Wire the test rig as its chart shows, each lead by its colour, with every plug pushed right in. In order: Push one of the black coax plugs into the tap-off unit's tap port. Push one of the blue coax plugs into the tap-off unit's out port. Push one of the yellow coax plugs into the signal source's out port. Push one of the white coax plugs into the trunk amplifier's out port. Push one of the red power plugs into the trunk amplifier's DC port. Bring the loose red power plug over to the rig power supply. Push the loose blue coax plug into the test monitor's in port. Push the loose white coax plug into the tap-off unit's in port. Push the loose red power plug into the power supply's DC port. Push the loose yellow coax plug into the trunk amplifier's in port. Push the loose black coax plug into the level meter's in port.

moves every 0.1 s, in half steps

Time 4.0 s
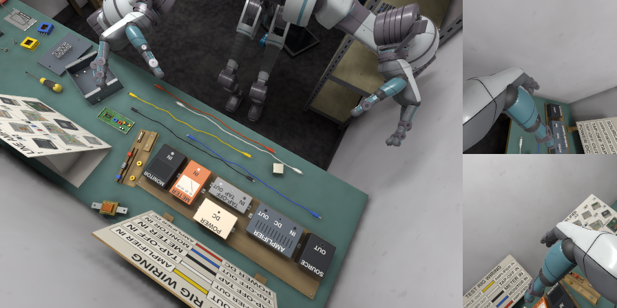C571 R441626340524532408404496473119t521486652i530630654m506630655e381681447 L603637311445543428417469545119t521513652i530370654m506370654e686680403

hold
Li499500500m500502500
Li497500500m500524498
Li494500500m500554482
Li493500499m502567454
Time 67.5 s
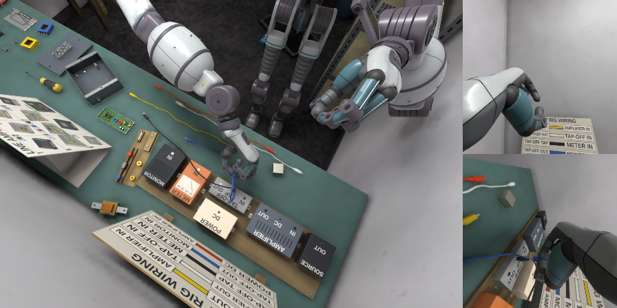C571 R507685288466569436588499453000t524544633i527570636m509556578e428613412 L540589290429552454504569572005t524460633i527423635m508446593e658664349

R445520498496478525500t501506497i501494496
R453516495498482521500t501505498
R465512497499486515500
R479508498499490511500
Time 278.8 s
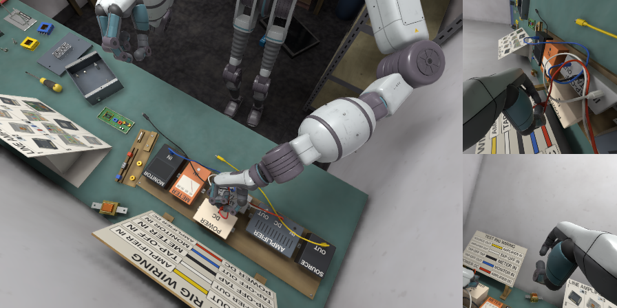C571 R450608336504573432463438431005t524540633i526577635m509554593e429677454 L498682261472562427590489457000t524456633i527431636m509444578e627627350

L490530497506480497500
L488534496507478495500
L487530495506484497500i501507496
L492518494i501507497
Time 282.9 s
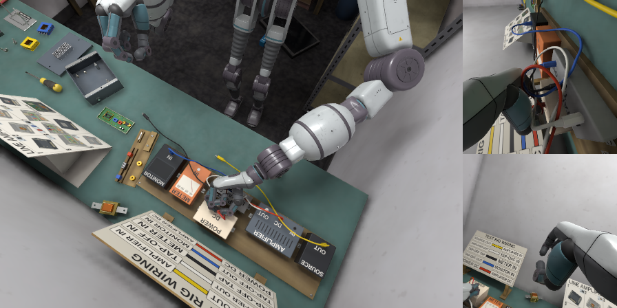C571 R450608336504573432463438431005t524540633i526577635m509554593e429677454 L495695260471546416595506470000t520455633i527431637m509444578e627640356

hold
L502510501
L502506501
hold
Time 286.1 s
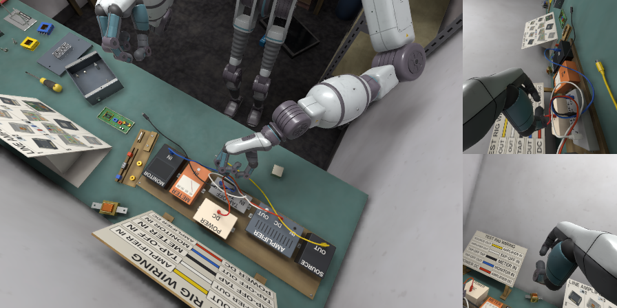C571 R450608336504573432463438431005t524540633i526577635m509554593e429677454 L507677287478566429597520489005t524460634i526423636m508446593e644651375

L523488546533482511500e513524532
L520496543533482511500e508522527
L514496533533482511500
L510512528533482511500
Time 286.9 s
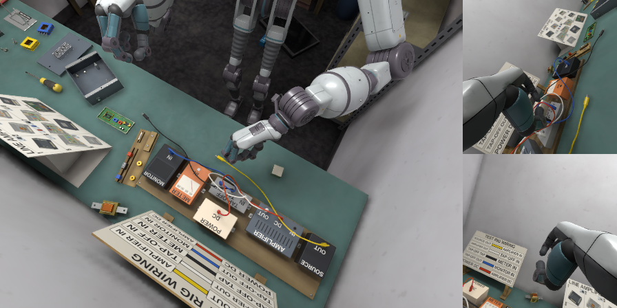C571 R450608336504573432463438431005t524540633i526577635m509554593e429677454 L512680301480589460591532527005t524460634i526423636m508446593e644660383

L501524512533482511500
L502524513533482511500
L502526513533482511500
L502526513533482511500
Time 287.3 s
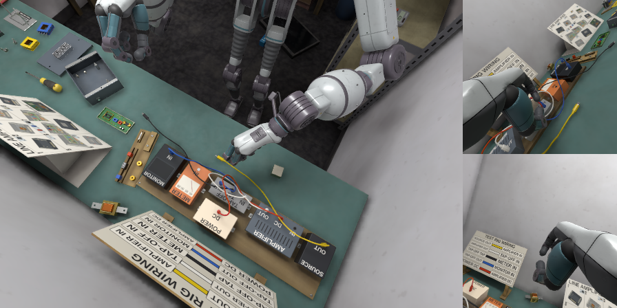C571 R450608336504573432463438431005t524540633i526577635m509554593e429677454 L512685304477594476585531543005t524460634i526423636m508446593e641664386

L503526511531482510500
L501524512530480511500
L501528512533480511500
L500530509533482511500
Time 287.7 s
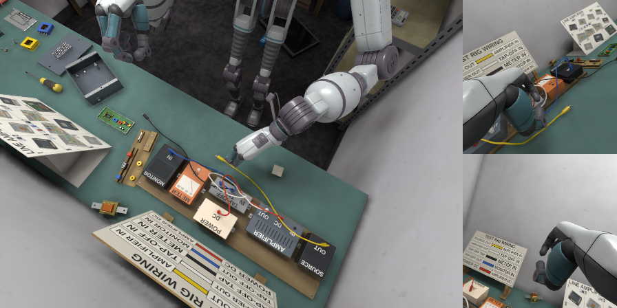C571 R450608336504573432463438431005t524540633i526577635m509554593e429677454 L512691307471596497574525563005t524460634i526423636m508446593e639669390

L497532505533482511500
L494540503533482511500
L490546497533482511500
L488548493533482511500
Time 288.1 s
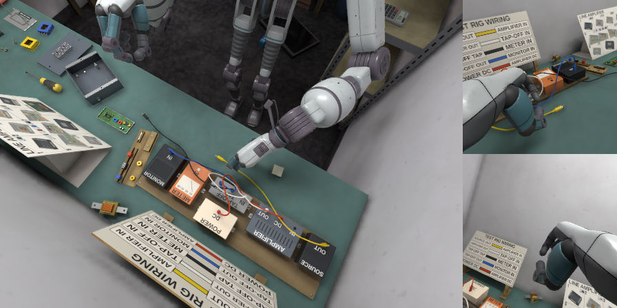C571 R450608336504573432463438431005t524540633i526577635m509554593e429677454 L511698309462591515564514576005t524460634i526423636m508446593e635673392

L486548492528482511500
L488544493527484510500
L489536494521488507500
L494524494513492505500
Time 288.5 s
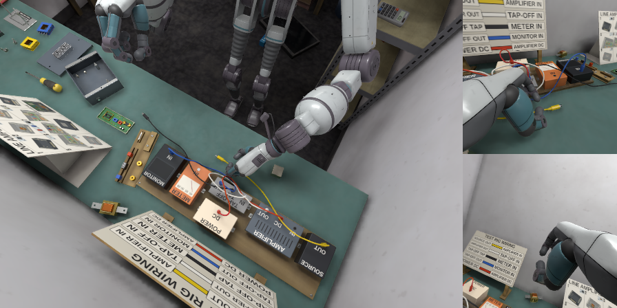C571 R450608336504573432463438431005t524540633i526577635m509554593e429677454 L508707308454584528554502584005t524460634i526423636m508446593e629677394

L497512496508494502500
hold
hold
L490506506
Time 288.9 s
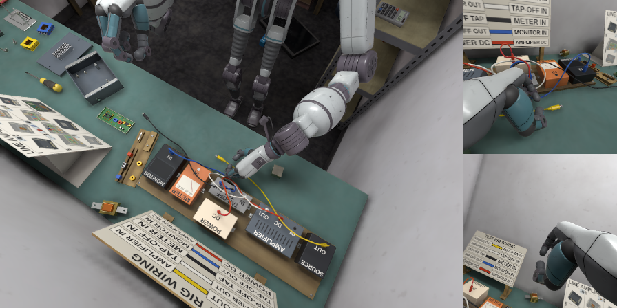C571 R450608336504573432463438431005t524540633i526577635m509554593e429677454 L507708308452583530552499585005t524460634i526423636m508446593e628677394

L480512512
L465520520
L458524523497500501500
L463530523
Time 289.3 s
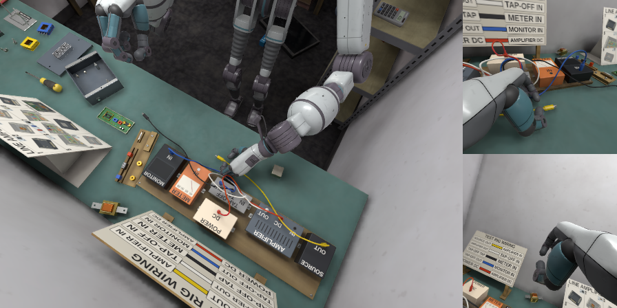C571 R450608336504573432463438431005t524540633i526577635m509554593e429677454 L501712311452583529552500585005t524460634i526423636m508446593e624680396

L472532519
L486524509
L494518503
hold
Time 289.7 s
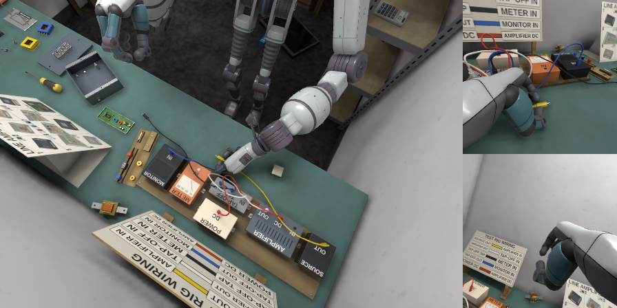C571 R450608336504573432463438431005t524540633i526577635m509554593e429677454 L497717313452583529552501585005t524460634i526423636m508446593e621682398

L499504502
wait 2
Lt499501500
Lt499498500i500504500
Lt499496500i500505500
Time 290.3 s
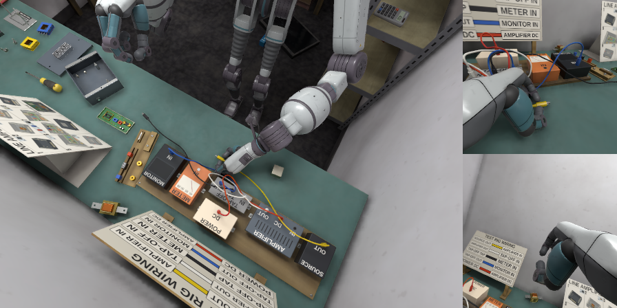C571 R450608336504573432463438431005t524540633i526577635m509554593e429677454 L497717313452583529552501585003t525459633i526425636m508446593e621682398

Li501505500
Li501505500
Lt499501500i500501499
Lt500497499i501504498m500500499
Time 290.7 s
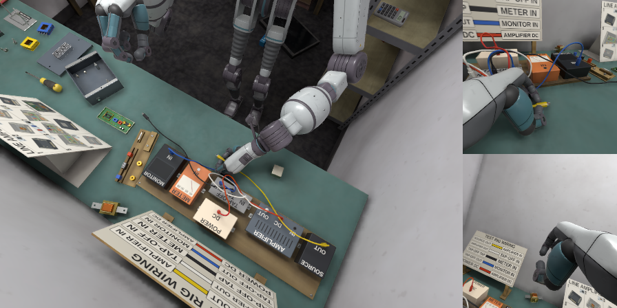C571 R450608336504573432463438431005t524540633i526577635m509554593e429677454 L497717313452583529552501585000t525457633i527428636m508446593e621682398

Lt500493497i501508496m500501496
Lt501491496i502509495
Li501508496m500500496
Lm500500496
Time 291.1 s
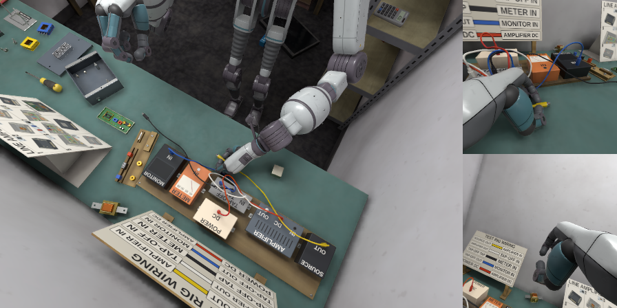C571 R450608336504573432463438431005t524540633i526577635m509554593e429677454 L497717314452583529552501585000t525456632i527430635m509446588e621682398

Lm500500496
Lm500500496
Lm500500496
L500500500t501490496i502509495m500500496
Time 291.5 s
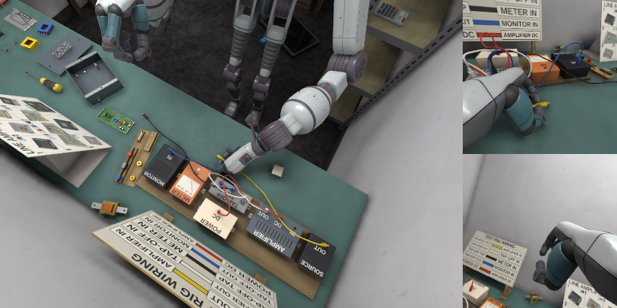C571 R450608336504573432463438431005t524540633i526577635m509554593e429677454 L497717314452583529552501585000t525456632i527430635m509446583e621682398

L500494500498502499500t501489495i502511494m500500496
L500486500496504498500t501490496i502510495m500499497
L502468496492508498500t501494497i501506497
L506456494488512498500t501495498i501505498m500498499
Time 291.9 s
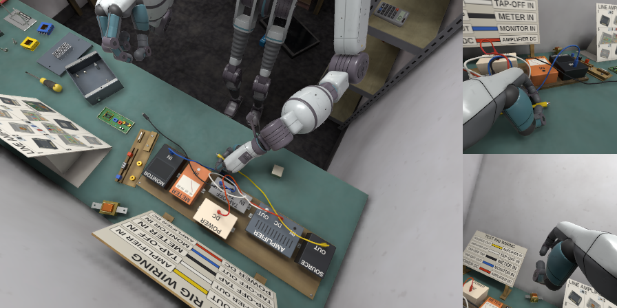C571 R450608336504573432463438431005t524540633i526577635m509554593e429677454 L498713313454585527555503583000t524456633i527430635m509445579e622681397

L516442488482516495500
L523434483479518493500
L532428474474522493500
L537430470474524493500
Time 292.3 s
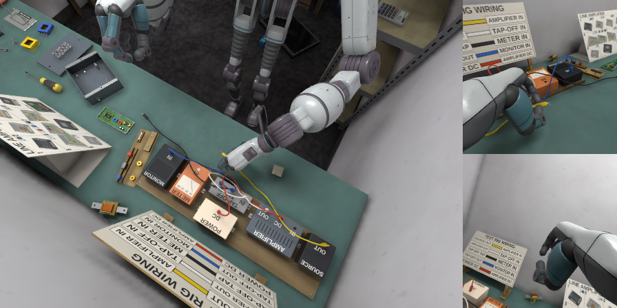C571 R450608336504573432463438431005t524540633i526577635m509554593e429677454 L503700309462591518567513573000t524456633i527430635m509444579e628675390

L540428467472524492500t501494497
L539428469472524492500t501495498
L539432469472524492500
L540438467472524492500t501494497
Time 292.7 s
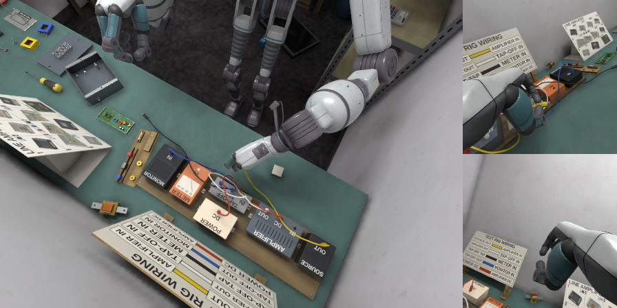C571 R450608336504573432463438431005t524540633i526577635m509554593e429677454 L512686302469595506579522558000t525456633i527430635m509444579e635665383

L542446468472524492500t501495498
L543456466472524494500
L542468468472526494500
L543476466472526492500t501494497
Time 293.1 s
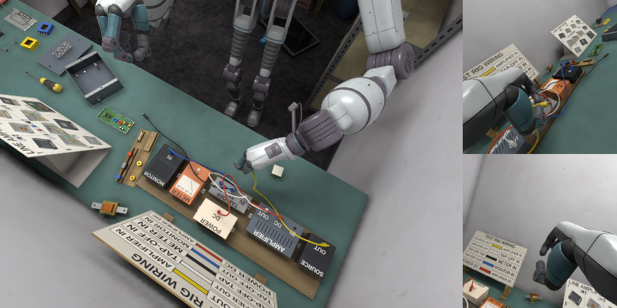C571 R450608336504573432463438431005t524540633i526577635m509554593e429677454 L520678295474596491589528537000t525456633i527430635m509444579e642657379

L543478466472524492500t501493497i501506497
L543480466472522492500t501494497i501505497
L545484467472524492500
L545482467472524492500
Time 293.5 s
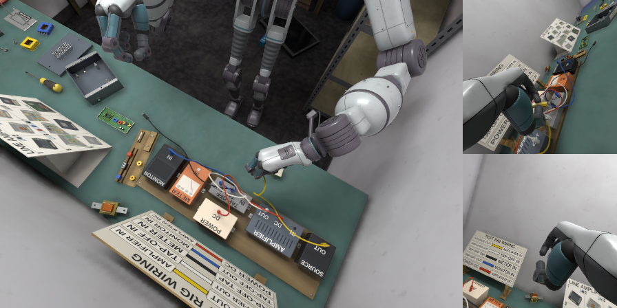C571 R450608336504573432463438431005t524540633i526577635m509554593e429677454 L529674287476594476595528516000t525456633i527430635m509444579e647651377

L546482465472524492500
L544484464472524492500i501505498
L544488464472524492500
L544492464471524491500t500495498
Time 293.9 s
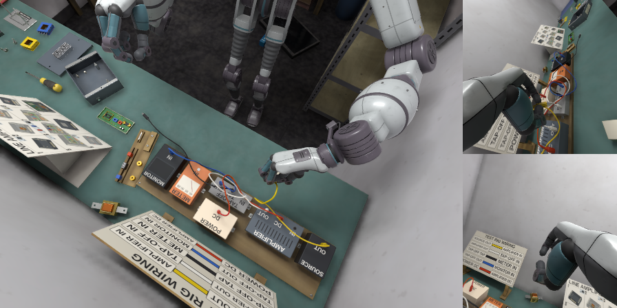C571 R450608336504573432463438431005t524540633i526577635m509554593e429677454 L538671279476589462597524495000t525456633i528430635m509444579e651647376

L547498462471524491500t501494497
L549504458471524491500t500495498
L549510456472522492500t501494497
L546512456473522490500
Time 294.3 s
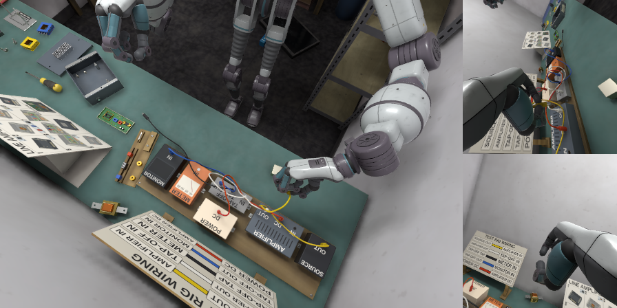C571 R450608336504573432463438431005t524540633i526577635m509554593e429677454 L548672271473582449595515475000t525456633i528430635m509444579e653645376

L546512456472524489500t501495498
L547512455471524491500
L544518455472524492500
L538522454472522492500
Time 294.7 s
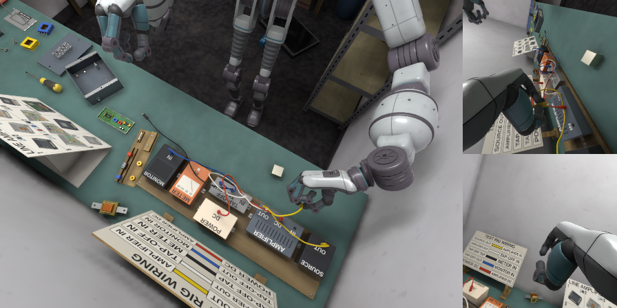C571 R450608336504573432463438431005t524540633i526577635m509554593e429677454 L557674261468572439590503456000t525456633i528430635m509444579e652645376

L528530451475520491500
L519538451479518493500
L508540455482514495500t501494497
L503538461484510496500
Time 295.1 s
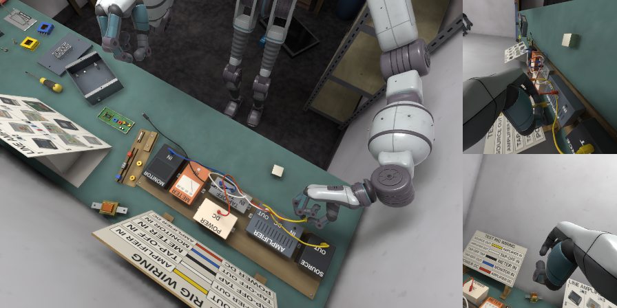C571 R450608336504573432463438431005t524540633i526577635m509554593e429677454 L560681251462564433584493446000t525456633i528430635m509444579e646647373

L499528472488508496500t501493497
L500518482493504496500t501492496i501507496
L500510491495502497500t501493497i501506497
L499504497t501495498i501504498
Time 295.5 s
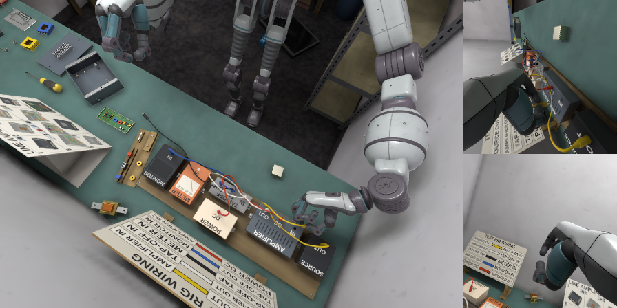C571 R450608336504573432463438431005t524540633i526577635m509554593e429677454 L560685248461561431582489443000t525456633i528430635m509444579e642648371

hold
hold
hold
L501512498507498499500
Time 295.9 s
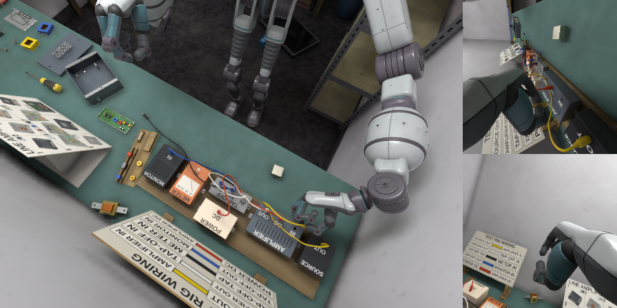C571 R450608336504573432463438431005t524540633i526577635m509554593e429677454 L560685248461562431582489444000t525456633i528430635m509444579e642648371

L500524496513496498500
L498534495515496497500
L497538494515496497500
L494530494513496498500
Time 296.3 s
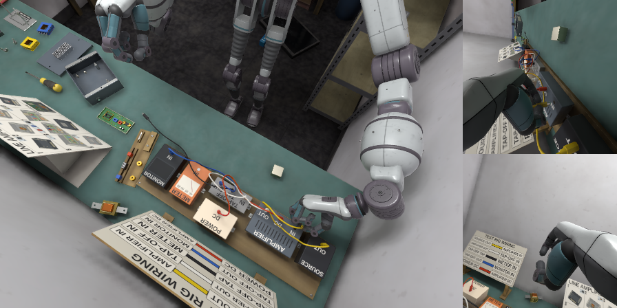C571 R450608336504573432463438431005t524540633i526577635m509554593e429677454 L560692247464569437583493445000t525456633i528430635m509444579e638648368

L491516495
hold
L500504500
hold
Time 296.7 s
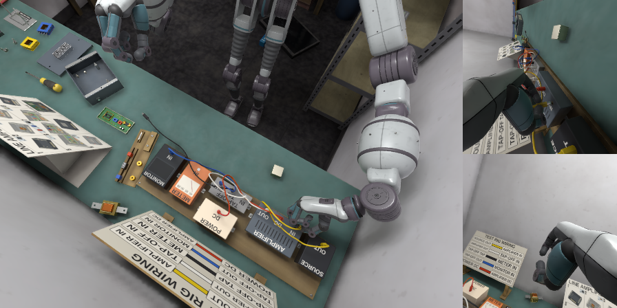C571 R450608336504573432463438431005t524540633i526577635m509554593e429677454 L559693247465570438584493445000t525456633i528430635m509444579e636649367

hold
hold
L498506499
L496512498
L493514496
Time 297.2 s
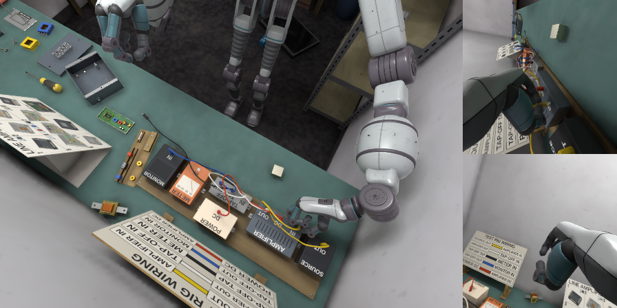C571 R450608336504573432463438431005t524540633i526577635m509554593e429677454 L559695246465570438583493445000t525456633i528430635m509444579e636649367

L491510495
L489506494499500502500
L491506495
L493504496497500505500
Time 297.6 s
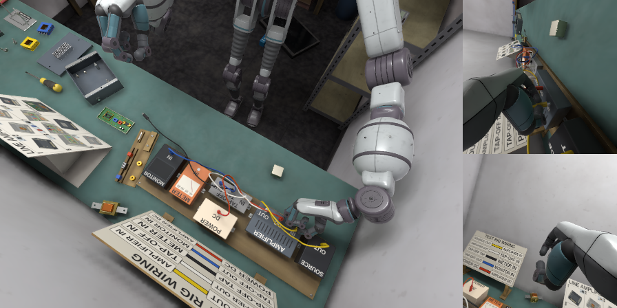C571 R450608336504573432463438431005t524540633i526577635m509554593e429677454 L557696245464570438583494445000t525456633i528430635m509444579e633650366

L496504498495500509500
L500506500492500514500
L502506501490500519500
L504508502488502523500t501493496i500505497
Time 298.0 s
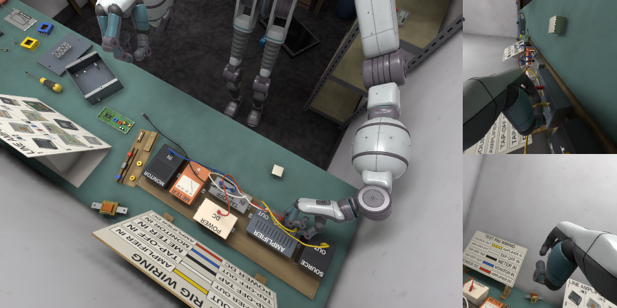C571 R450608336504573432463438431005t524540633i526577635m509554593e429677454 L556697245457562434584500445000t525456633i528430635m509444579e633653369

L505508503486502526500t502492496i501506497
L507508504488500527500t502491495i501508496
L509508505488500527500t502489495i501509495e493530526
L509508505487500525500i501510495
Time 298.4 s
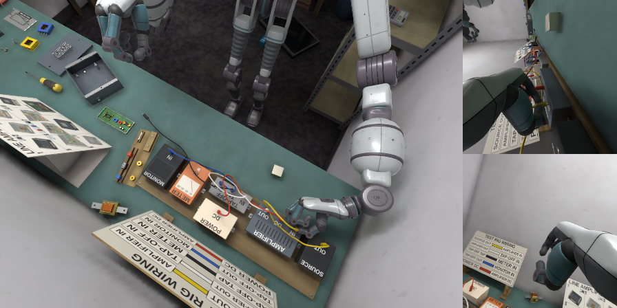C571 R450608336504573432463438431005t524540633i526577635m509554593e429677454 L558697246446547430582510444000t524456633i527430635m509444579e631659374

L509508505488500523500t503488494
L507510504492500519500
L504508505495500513500i502511494
L504506502500500500500
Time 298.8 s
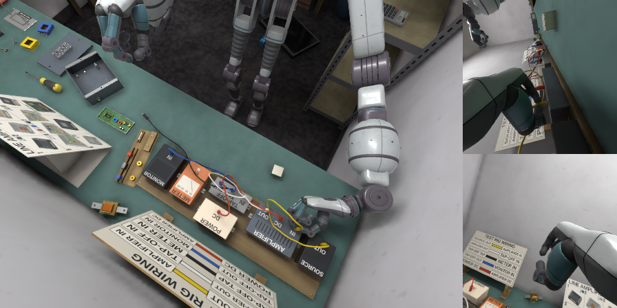C571 R450608336504573432463438431005t524540633i526577635m509554593e429677454 L559697246442537427581517444000t524456633i527430635m509444579e629663377

L499506502507500488500
L498504499512500482500
L500504500512500482500
L500504500509500487500
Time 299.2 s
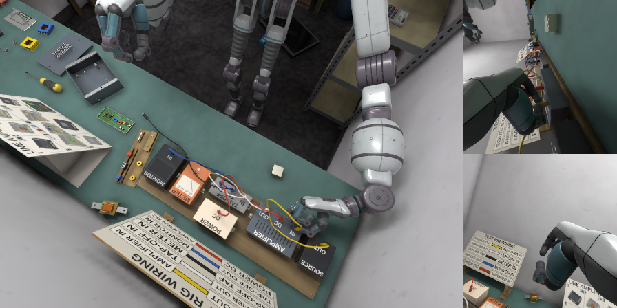C571 R450608336504573432463438431005t524540633i526577635m509554593e429677454 L559697246447548430582511444000t524455633i527430635m509444579e632660375

hold
hold
hold
L504510502t503486494i503513493
L503514504t503486493i503513492
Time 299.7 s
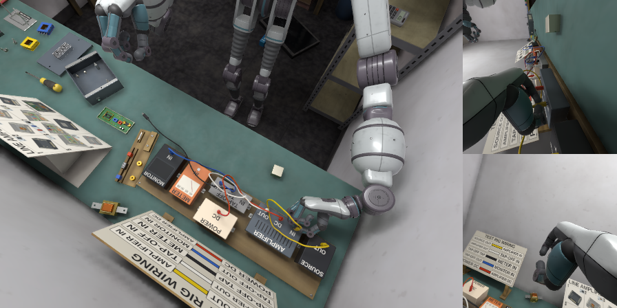C571 R450608336504573432463438431005t524540633i526577635m509554593e429677454 L559697246447549431583511445000t524455633i528430636m509444579e632659374

L503518504
L502520501i501514491
L503520499
L502520501
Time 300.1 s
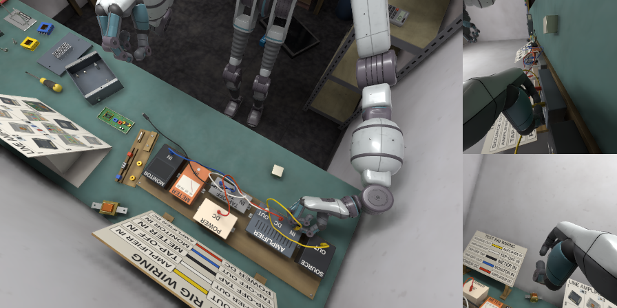C571 R450608336504573432463438431005t524540633i526577635m509554593e429677454 L559699246447549431583511445000t523455632i527429636m509444579e631660374

hold
hold
L500510500
L500506500
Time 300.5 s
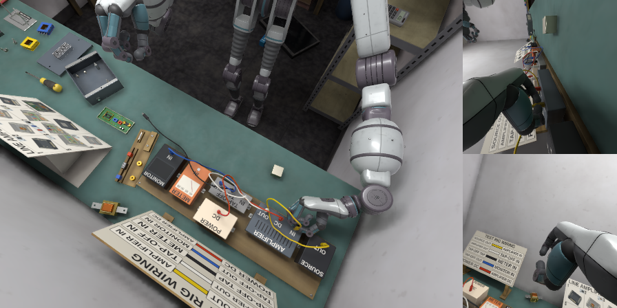C571 R450608336504573432463438431005t524540633i526577635m509554593e429677454 L559699247447549431583510445000t523455632i527429636m509444579e631660375

hold
hold
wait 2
Lt503493497i502508496
L500504500t499500500i500501500
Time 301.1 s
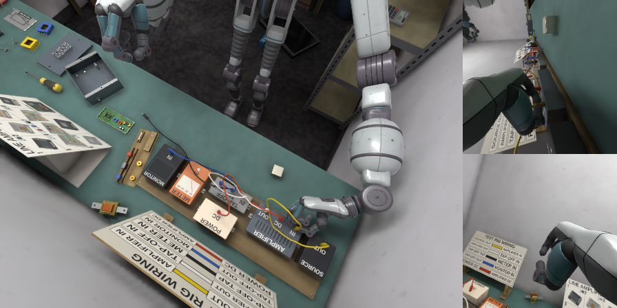C571 R450608336504573432463438431005t524540633i526577635m509554593e429677454 L559699247447549431583510445000t523455632i527429636m509444579e632660375

Lt500501500i500499500
Lt500501500
Lt501501500i500499500
Lt501502500i500499500
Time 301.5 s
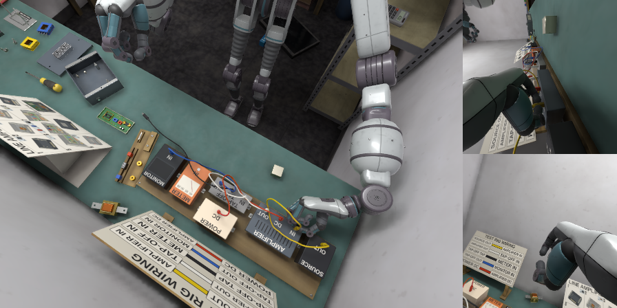C571 R450608336504573432463438431005t524540633i526577635m509554593e429677454 L559700247447550431583511445000t523456633i527428636m509444579e632660375

Lt500505500i499495500
hold
Lt499502500m500500501
Lt501500500m500501506
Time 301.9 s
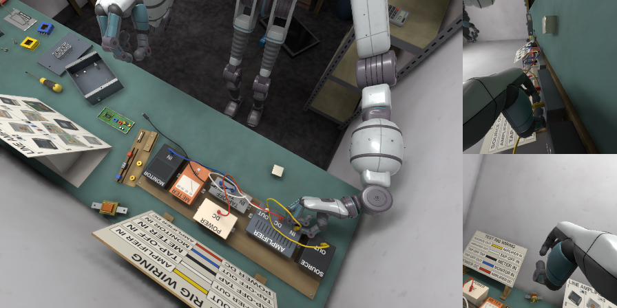C571 R450608336504573432463438431005t524540633i526577635m509554593e429677454 L559700246447549431583511445006t523460633i526423636m509444579e631660375

Li500500499m500502509
L502500501m500502509
L504498505t501500501m500500507
L508494511m500500505
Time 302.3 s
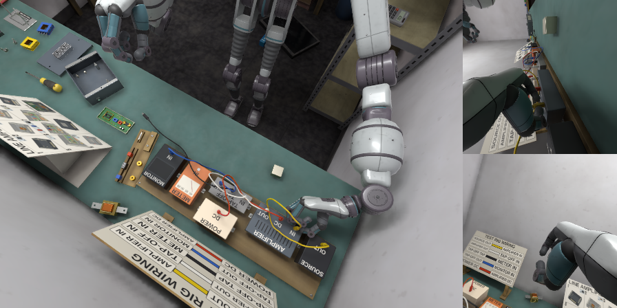C571 R450608336504573432463438431005t524540633i526577635m509554593e429677454 L559699247447549431583511445005t524460633i526423635m509446589e632660375

L515488519
L523482528m500500502
L525474538e551498532
L520468547504498502500e559494538
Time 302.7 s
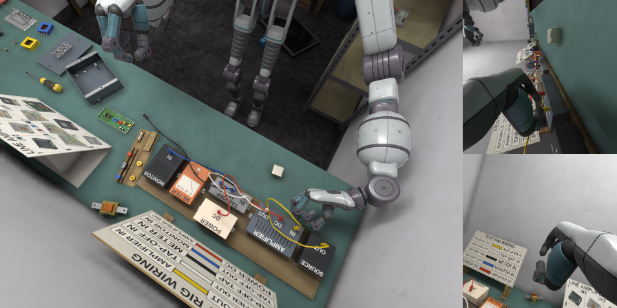C571 R450608336504573432464438431005t524540633i526577635m509554593e429677454 L564695253448550431583510445005t524460633i526423635m509446592e639660380

L505464555508496502500
L482464563515492501500
L454472569522488501500
L432476568529486502500
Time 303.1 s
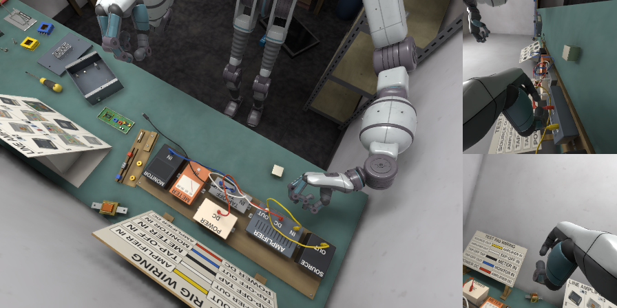C571 R450608336504573432464438431005t524540633i526577635m509554593e429677454 L558688266453558434587517453005t524460634i526423635m509446593e650659388

L416482569530484503500
L411482568532482503500e520488504
L411484570532482503500
L413484569532482503500
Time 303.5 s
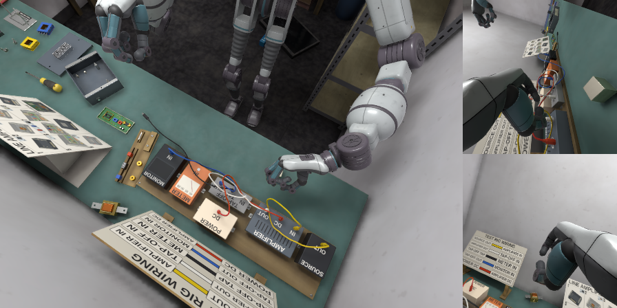C571 R450608336504573432463438431005t524540633i526577635m509554593e429677454 L541686280460571442592527470005t524460633i526423635m509446593e654657389

L411484570534482504500
L411484570534482504500
L411484568535482503500
L413484569533480502500
